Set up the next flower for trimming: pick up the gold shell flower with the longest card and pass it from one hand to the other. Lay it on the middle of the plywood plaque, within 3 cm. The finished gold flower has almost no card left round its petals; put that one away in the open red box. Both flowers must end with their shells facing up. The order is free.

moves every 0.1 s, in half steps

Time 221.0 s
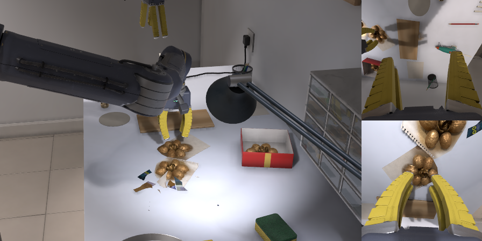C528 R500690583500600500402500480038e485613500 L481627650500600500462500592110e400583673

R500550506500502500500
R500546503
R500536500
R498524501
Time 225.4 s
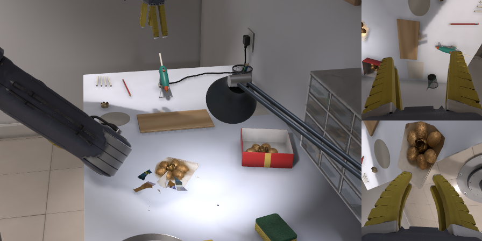C528 R416694586533580549467559426046e460651496 L481627650500600500462500592110e400583673

R443508498550550484500
R457520502542540485500
R474534506534528485500
R495542509522514486500e475514505
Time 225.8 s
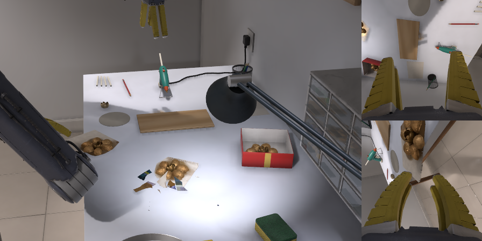C528 R409699586554561558458579455046e439667492 L481627650500600500462500592110e400583673

R503540510512504490500
R509524508
hold
R499502498
hold
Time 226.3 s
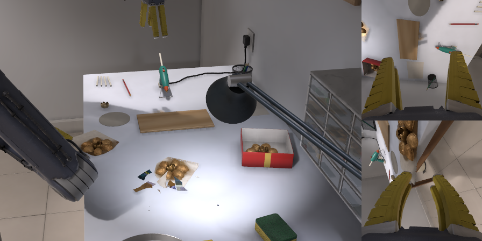C528 R410703587556557559461582458046e439667493 L481627650500600500462500592110e400583673

hold
hold
R511500509 L496504498496490498460
R520500520 L492510494493478495460
R529500531 L485518492488460492460
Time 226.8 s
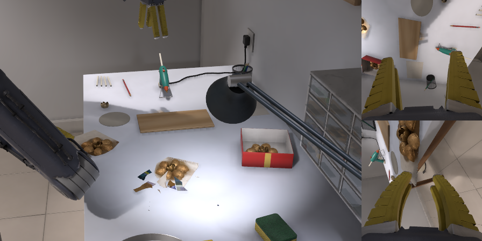C528 R411703589556557559461582458046e440666495 L480628649502600498455503589110e398584674

R531500534e523480525 L480524485481444490500
R531500531e523480525 L473530483474428488460
R525498526500500500460e518484519 L469536482470420486460
R512500514501500502460e509492511 L466536479468416487461
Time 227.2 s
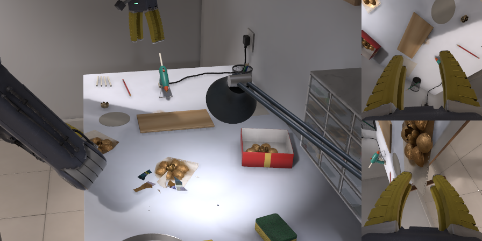C528 R417703595556558559461582458046e444662499 L475634646514598486420520557071e386589680

R504496505502500499460 L466536479465416490500
R502482499506500495460 L466536479460416492500
R503462500511500491466 L465536477455418493500
R506448498515500487500 L464536476451422497500
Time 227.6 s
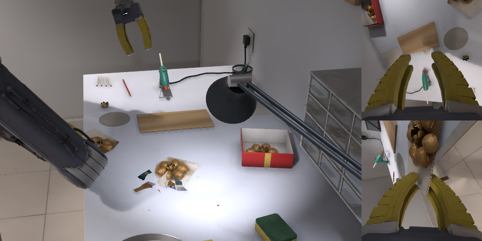C528 R418700596558553562463585461008e445662499 L468641641532591474405532495046e368596685

R515440496520500486500e516492492 L464538476448424500500e412536511
R535436489527498488500e540478479 L462536477446426504500e414534507
R551438483532498491500e558468470 L464534476447432505500
R542458485525498495500 L473524481461454504500
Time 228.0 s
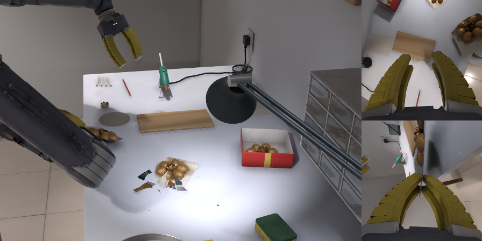C528 R424687594561537570470593477000e452658495 L461648636547580463423518439046e351602686

R522478492513498497500 L487512490477478501500
R510490497506500498500 L495506497487490500500
R510492497506500498500 L495504497491492502500
R510492497504500499500 L493506495491492502500
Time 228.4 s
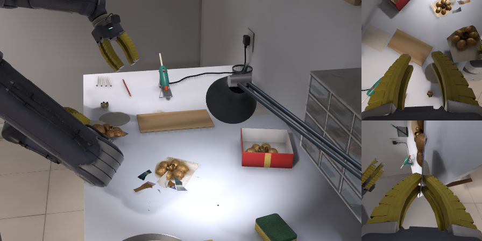C528 R428684593561531573472594483000e456656493 L458650634551576460431509428046e347603686

R510492497504500499500 L495504494491492502500e491494502
R509492498504500499500 L496504493491492502500e498472507
R509492498506500498500 L496504495493492501500e502448514
R510492497504500499500 L495506497490492501500e504436515
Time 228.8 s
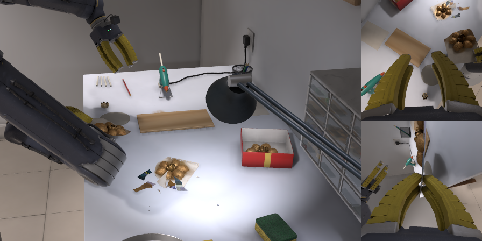C528 R430682592561528574473595487000e457655491 L458651633553574458436503424046e346598688

R510492497504498499500 L495504494490492501500e510430512
R510492497506498500500 L495504494491492502500e515426511
R510490497506500500500 L493504498491492502500e518426509
R507490496504500499500 L493506498491492502500e519432505
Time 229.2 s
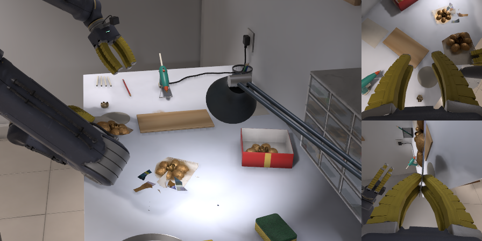C528 R432680591561525575472596490000e460653490 L457652632555571457440498420046e348583690

R509490498506500498500 L493508498491492502500e521436503
R512490495506500498500 L491510495487488503500e524436501
R516488494509498498500 L482514491477478506500e519444497
R518482493510498499500 L474518488466472510500e507468499
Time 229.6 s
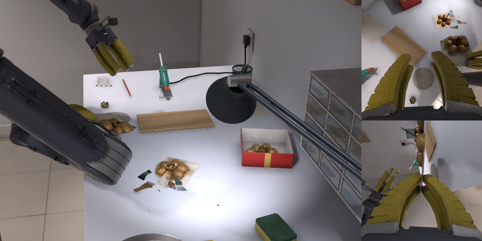C528 R434678591561521577474596494000e462652488 L455654631559567455449488415046e353571690

R520482493512498498500 L473522483461468509500e494496500
R515486496 L476522484461470509500e477528504
L476522481464474510500e460554502
R502498499 L477518482464476510500e449566501
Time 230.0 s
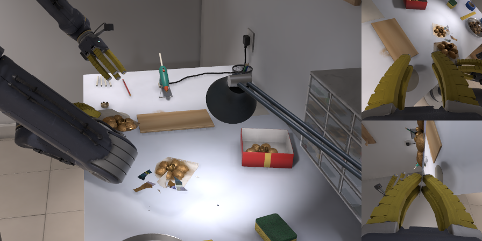C528 R437675590560517578474597499000e464649486 L450658628564559451469461413046e349574691

L476518484462476508500e445570499
L477516485464478507500
L480514485470482507500
L481512487471486506500
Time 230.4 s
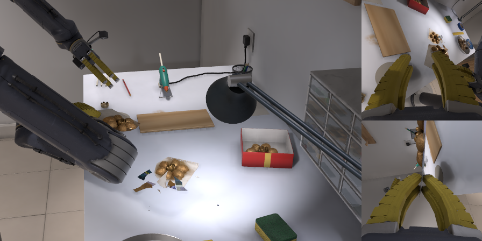C528 R437675590560517578475597499000e465649486 L445661625569550448485439422046e338588690

L484510487471486506500
L480512488470484507500
L481512487470484507500
L483512486470486507500
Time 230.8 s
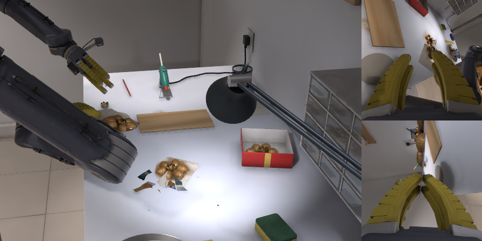C528 R437675590560517578475597499000e465649486 L441664622572543445496424435046e329599687

L483514486470488507500
L483514486468488509500
L483514486468488509500
L481514487468488509500
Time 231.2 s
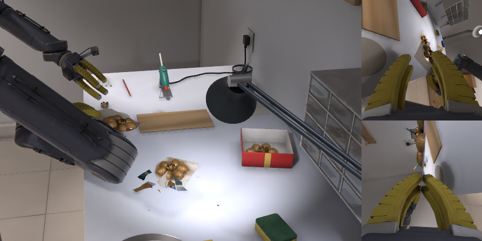C528 R437675590560517578475597499000e465649486 L438666619574535443506411454046e322609683

L480514485466488510500
L477516482462488511500
L477516482459488511500
L476518484459488511500
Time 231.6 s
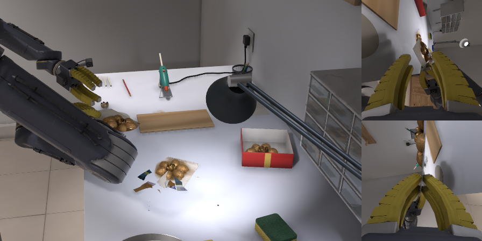C528 R437675590560517578475597499000e465649486 L433669616577525441516403479046e313619676

L481522477458488512500
L490530466453486513500
L509532464464488510500
L526526465483494504500
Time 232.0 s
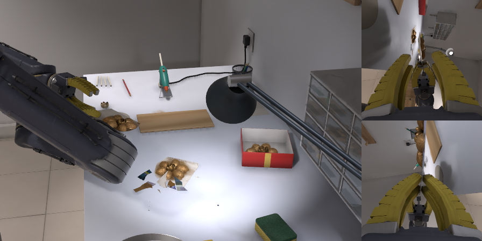C528 R437675590560517578475597499000e464649486 L431675610581514442524404510046e306635665

L529516478
hold
hold
hold
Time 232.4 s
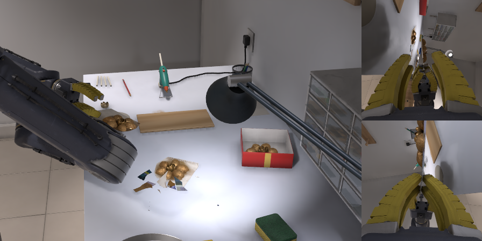C528 R437675590560517578475597499000e464650486 L435677608581514443525404512046e310638663

L502500499
L511502491
L524504482498502501500
L535506473
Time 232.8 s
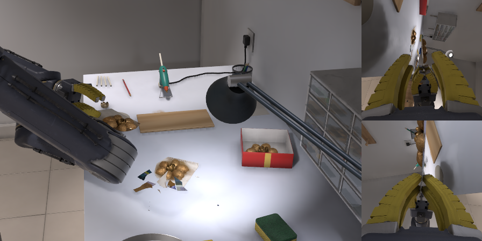C528 R437675590560517578475597499000e464650486 L437677606581514442525404512046e312639663

L538506471500502500500
L534506472500502500500
L529504478500502500460
L517502489500502500460
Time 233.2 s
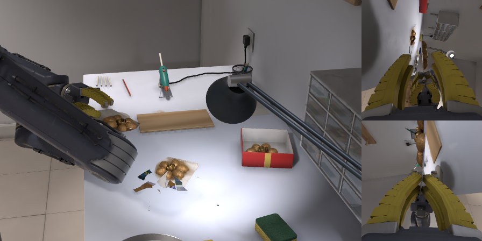C528 R437675590560517578475597499000e464650486 L444679600580513441525404512046e320643663

L506500495500500500460
L500502500500500500460
L500500500500500500466
hold
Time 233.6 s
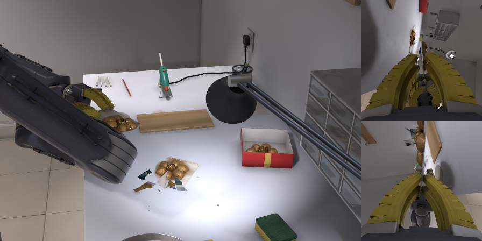C528 R437675590560517578475597499000e464649486 L445679600580513441525404512008e321644663

hold
hold
hold
hold
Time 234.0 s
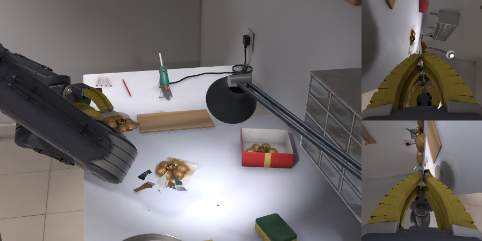C528 R437675589560517578475597499000e464650486 L445679600580513441525404512000e321643663

R500500500500500500529
hold
hold
hold
hold
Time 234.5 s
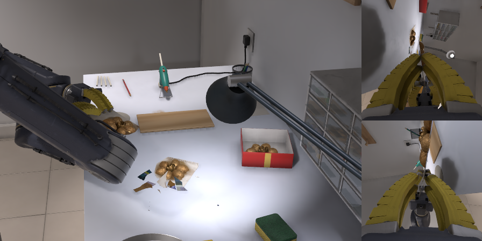C528 R437675589560517578475597499023e464650486 L445679600580513441525404512000e321643663

hold
hold
hold
R495498494 L508502509500498500500
